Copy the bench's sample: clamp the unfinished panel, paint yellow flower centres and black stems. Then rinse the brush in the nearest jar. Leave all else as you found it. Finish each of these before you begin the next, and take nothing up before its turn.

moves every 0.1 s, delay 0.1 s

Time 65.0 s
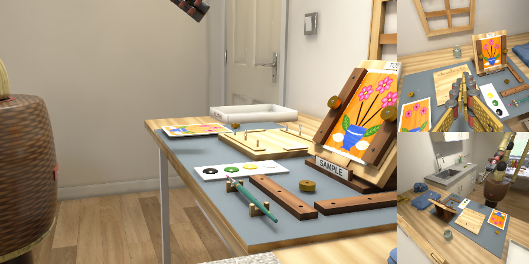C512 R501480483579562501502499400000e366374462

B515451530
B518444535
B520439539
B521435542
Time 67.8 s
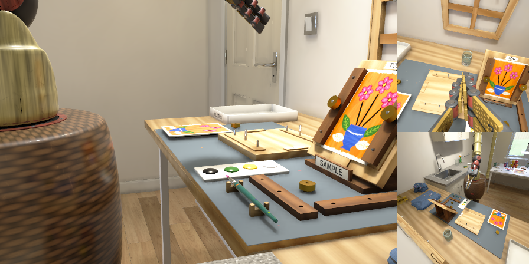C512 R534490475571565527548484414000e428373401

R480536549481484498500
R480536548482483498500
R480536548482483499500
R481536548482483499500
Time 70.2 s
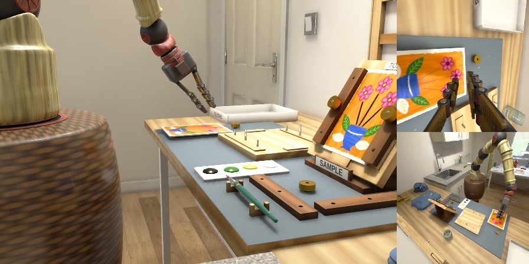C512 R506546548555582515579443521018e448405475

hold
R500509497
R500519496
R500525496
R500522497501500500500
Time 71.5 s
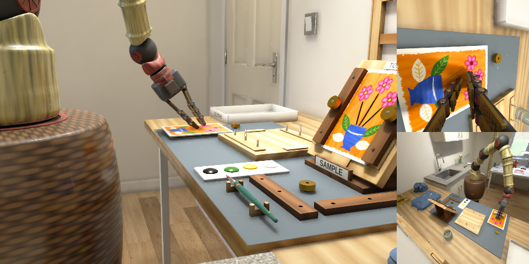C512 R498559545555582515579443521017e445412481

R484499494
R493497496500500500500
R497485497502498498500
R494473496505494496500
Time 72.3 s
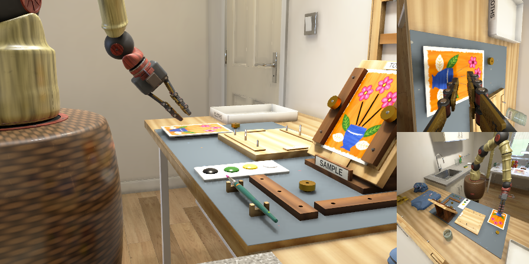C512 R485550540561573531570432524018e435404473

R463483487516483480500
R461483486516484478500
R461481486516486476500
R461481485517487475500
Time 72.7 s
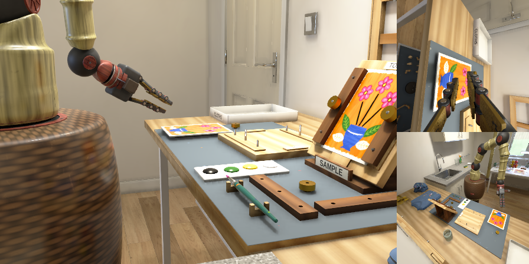C512 R470543535566546559543412521018e424408472

R462482485516489475500
R465483485515492476500
R474486488511495481500
R487492493506498489500
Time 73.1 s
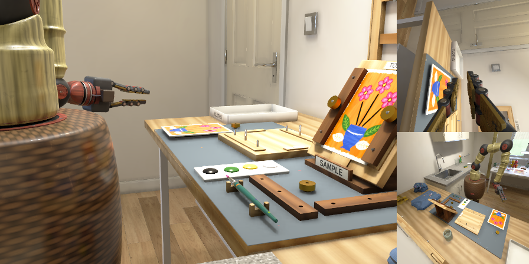C512 R455535530565510576510401505018e409424479

hold
R501498499
hold
hold
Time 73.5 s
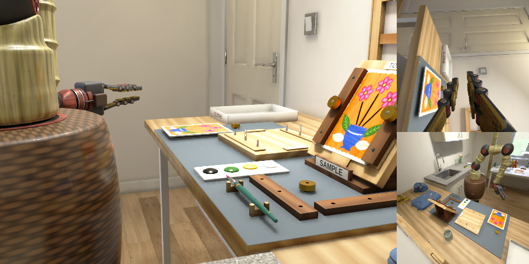C512 R452534529564500577500400500018e406429481

hold
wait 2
R500498498
hold
hold
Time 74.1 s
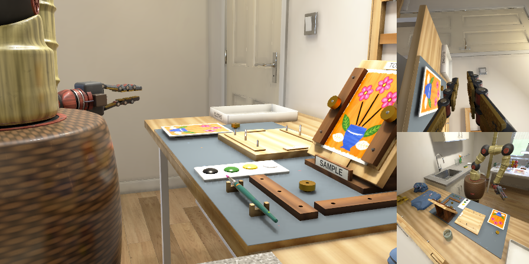C512 R452534528564500577500400500018e406429481

R499499498
hold
R503499499504500507500
R509500502512501520500
R516501504520502533500
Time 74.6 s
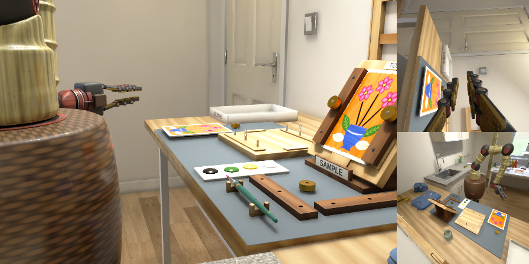C512 R452534528564500577503400498018e406429481

R520502506526504542500
R522503505528506547500
R522503506530508549500
R522503506530510549500
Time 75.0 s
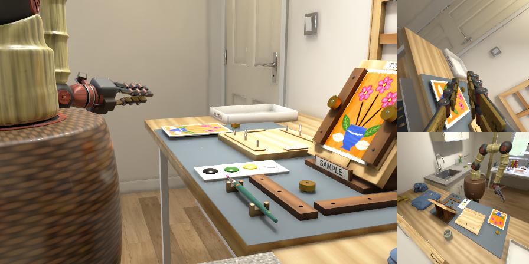C512 R459536531565511575553422466018e414423477

R522503506530512549500
R522503506530514548500
R522503506531516547500
R522503506531518547500
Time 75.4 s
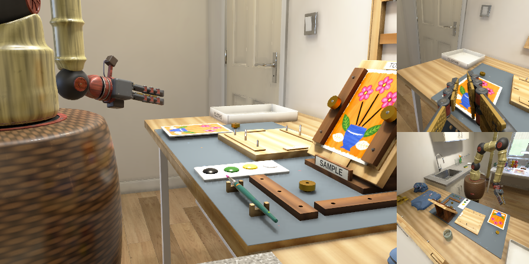C512 R467538534565523572576482437018e423417471

R522503506530520546500
R522503506530522545500
R522503505530524544500
R522503505530526543500
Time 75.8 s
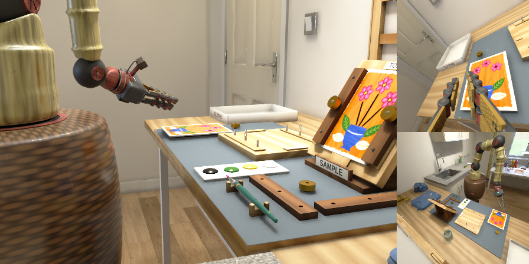C512 R478540537565537566536562430018e430412466

R522502506529528542500
R522503506529530541500
R522503506529531540500
R522504505529533538500
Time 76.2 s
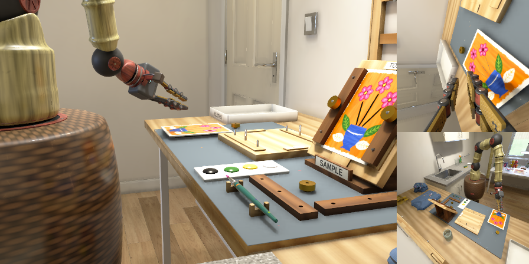C512 R487542540564550559467587463018e435410461

R522503505529535537500
R521502506528536536500
R522503506528538535500
R522503505527539533500
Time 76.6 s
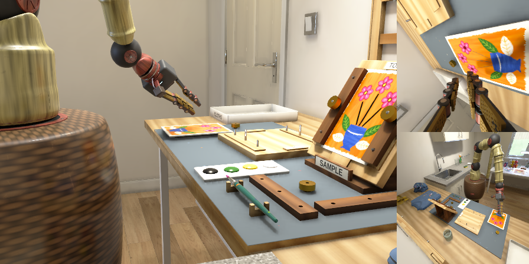C512 R496545543561561550423559523018e440410459

R522503505527541531500
R522502506527542530500
R522503506526543528500
R522503505525544526500
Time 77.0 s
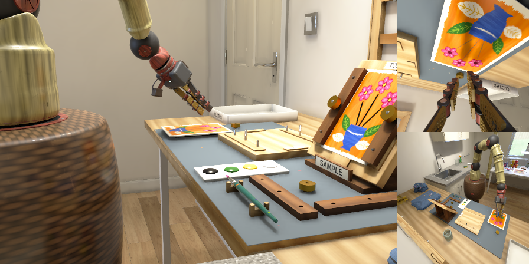C512 R504547546559569541434512574018e445412460

R521503505525546525500
R522503505524547524500
R521503505524548522500
R522503505523549520500
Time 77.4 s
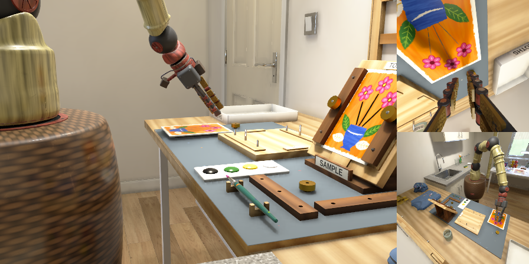C512 R514549549555578531496466594018e450415464

R521503505522550518500
R519503504519545515500
R514502503515536511500
R511501502511528507500
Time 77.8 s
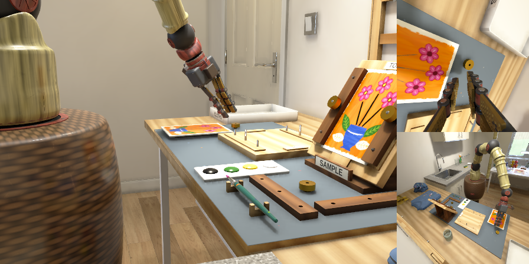C512 R523551552550584519565449557018e456419469

R506498501507518504500
hold
hold
hold
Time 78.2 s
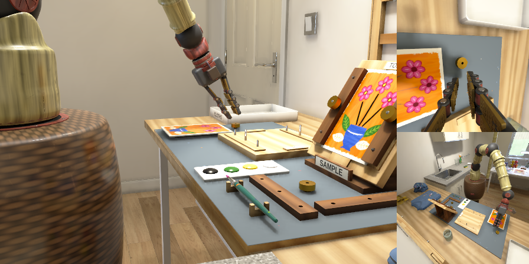C512 R527552553548587513584451523018e458424469

R501507498
R501515498
R500520497
R498516498
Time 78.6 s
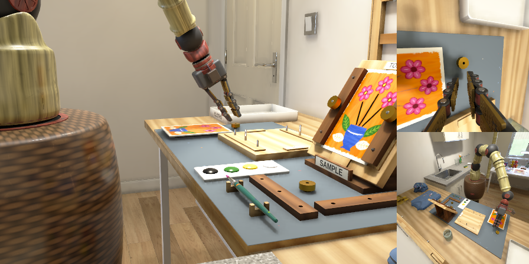C512 R527555552548587513584450524018e458428469

R493510496
R488503495
R483499494
R479498493
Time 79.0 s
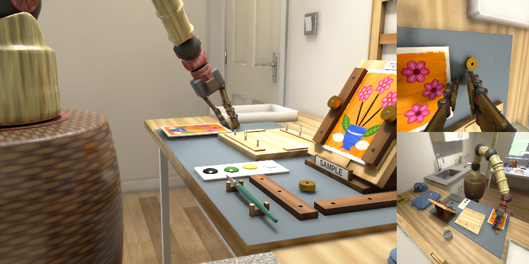C512 R525561552548587513583450524018e456434467

R477498493
R478499493
R478499493
R479499493
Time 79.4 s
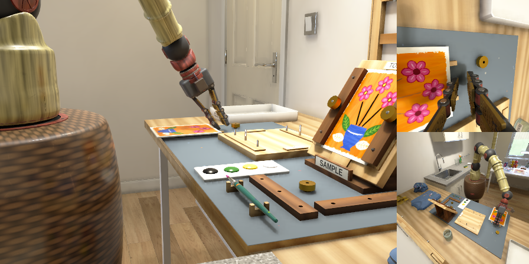C512 R516561549548587514583450524018e450437462

R486498495
hold
hold
hold
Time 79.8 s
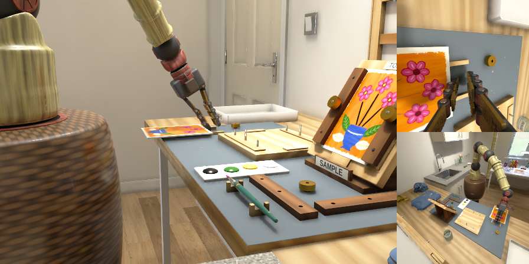C512 R510560548548586514583450524018e446439458

R500486498499496499500
R499475497496489497500
R495471497490473492500
R490479495483458487500
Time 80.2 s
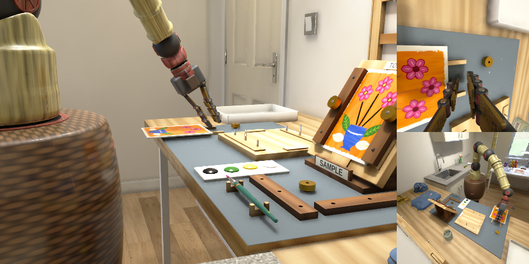C512 R510556548549586515581449530018e445436456

R486486494478450484500
R483490493477448481500
R482492493476449479500
R481493493475450478500
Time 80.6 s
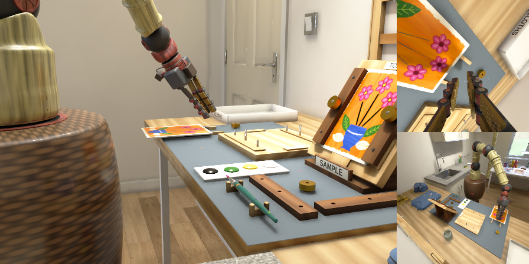C512 R505550546553581526531453583018e441429450

R482493493475452476500
R481494493475453474500
R481493492474455472500
R481492492473456471500
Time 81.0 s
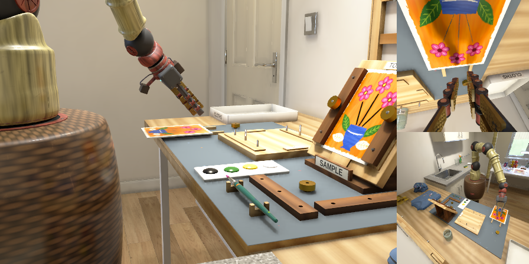C512 R498548543557573537456489589018e436426443

R482493493473457469500
R482493493472458468500
R481494492472460466500
R481492493472462464500
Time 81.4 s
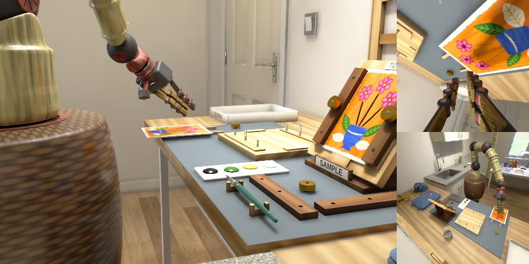C512 R491546541560565547421537549018e432424438

R481494493472464463500
R482493494471465462500
R482493493470467460500
R481493492470469459500
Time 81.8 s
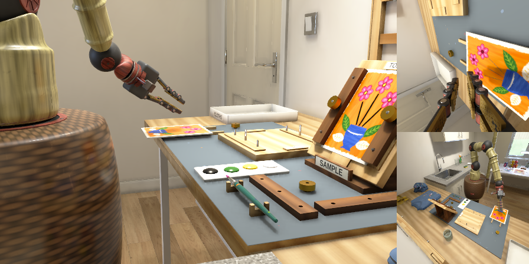C512 R483544539562555556443581484018e429422437

R481493492470471458500
R481493492470472457500
R482493493470474455500
R482494492470476454500
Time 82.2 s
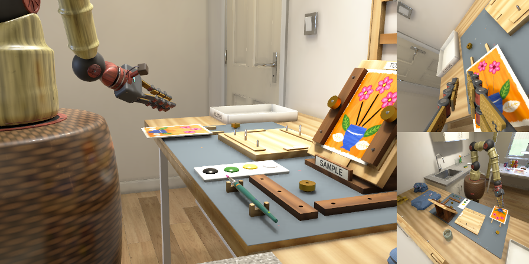C512 R474541536564541564520572434018e426420440

R481494492470479454500
R481493492470481453500
R482493492469483452500
R482493492469484451500
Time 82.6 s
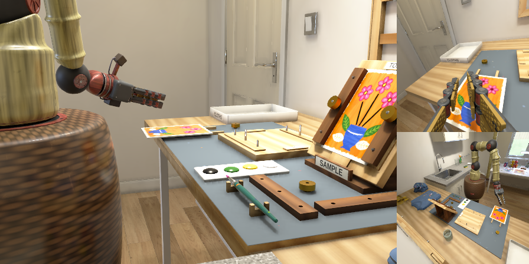C512 R468539534565530570568519429018e422421446

R482493492469487450500
R482493492470489449500
R482494492470491449500
R482494492470493450500
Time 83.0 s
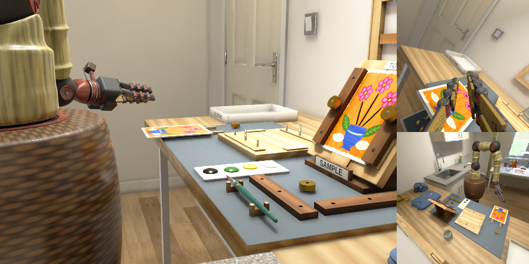C512 R459536530565514575562433459018e417424454

R484494493473496455500
R487494494479498462500
R492496496488499477500
hold
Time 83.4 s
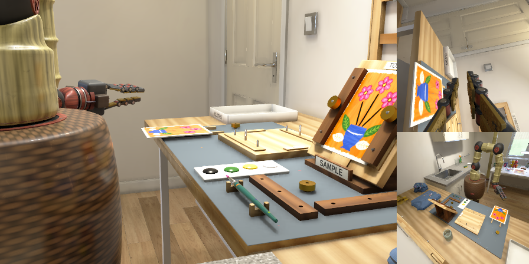C512 R453534528564503577514401493018e411429460

hold
R501498498500500500500
hold
hold
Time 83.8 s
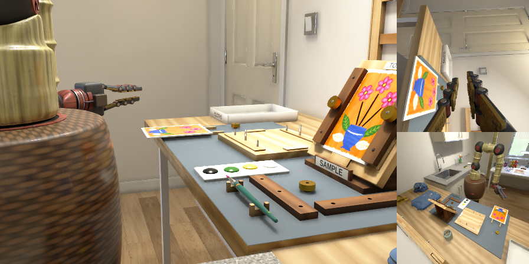C512 R452534528563500577500400500018e410430461

R500517500
R500536500
R500554500e493554538
R499558501
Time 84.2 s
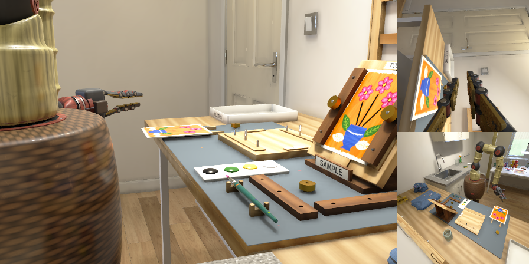C512 R452539528563500577500400500018e409437465

R502554501
R506540501
R513520502
R518507503500499501500
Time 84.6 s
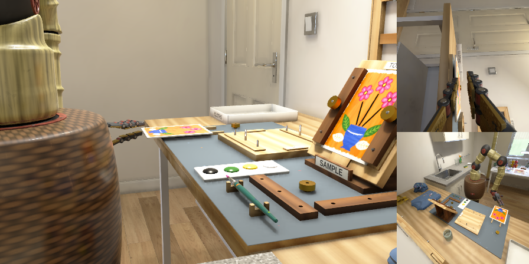C512 R452561529564500577500400500018e408458476

R521499505
R520499504500500500482
R512498502500500500500
hold
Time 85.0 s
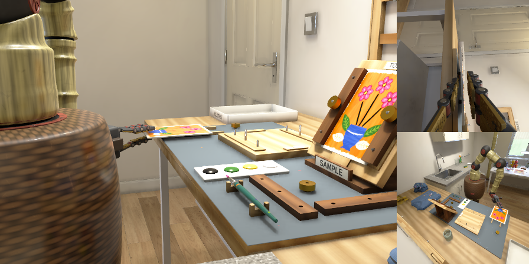C512 R461565531563500578500400499018e416460478

hold
hold
hold
hold
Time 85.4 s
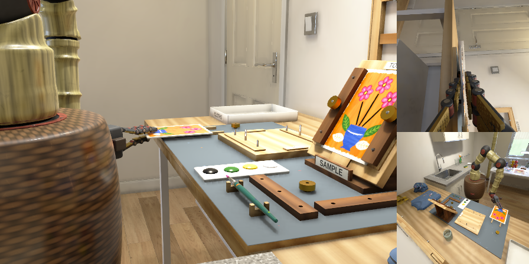C512 R462565531563500578500400500006e417460478

hold
R500498499
hold
hold
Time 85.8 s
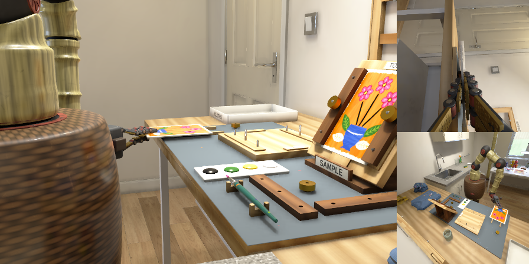C512 R462565531563500578500400500003e418460478

R500498499
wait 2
R500483499499501501500
R502466499498503504500
R509450500495510512500
R517444499491517519500
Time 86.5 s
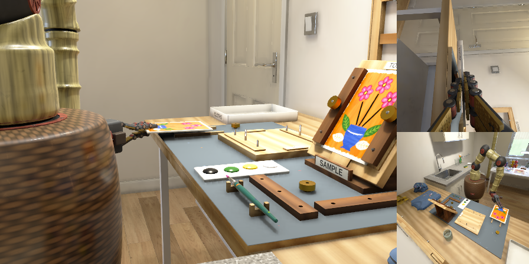C512 R462559532564503577503400501003e417452476

R522440500490523521500
R526442499491526520500
R531445500492528516500
R536449501493529513500
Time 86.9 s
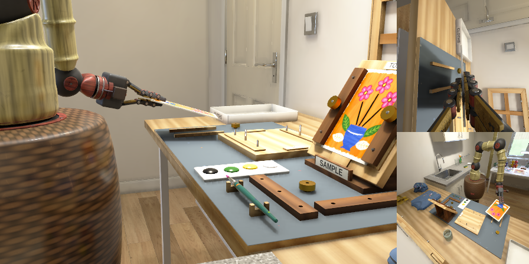C512 R471537531579531554531405509003e418415463

R544458502494531509500
R552468503495532506500
R558480503495533501500
R561489503495532497500
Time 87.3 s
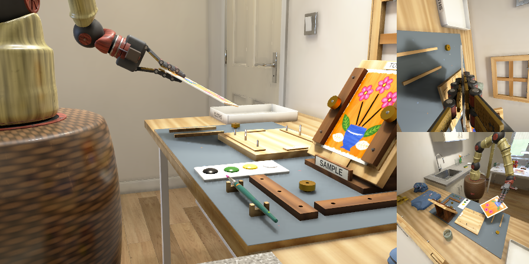C512 R485521532587545520546411502003e425403461

R561497503495531492500
R560500503496529489500
R555504501496526486500
R550507501496522485500
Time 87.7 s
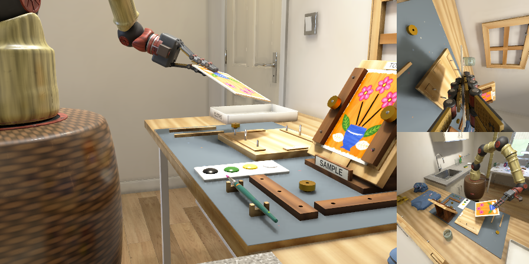C512 R510518535588541476539409488003e438418479

R545510500495519484500
R541512501495516483500
R532512500496512485500
R517507499497506491500
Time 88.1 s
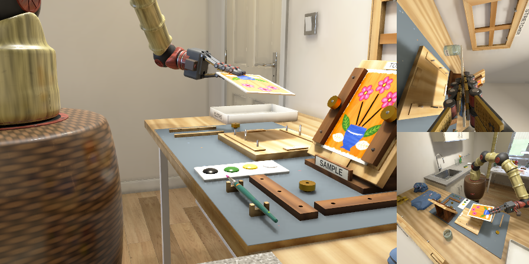C512 R532522536581519445513402485003e451444494

Re505515508
hold
hold
hold
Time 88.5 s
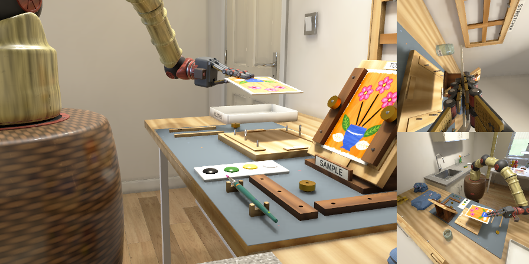C512 R536524536579511440504401487003e455452497

hold
hold
hold
hold
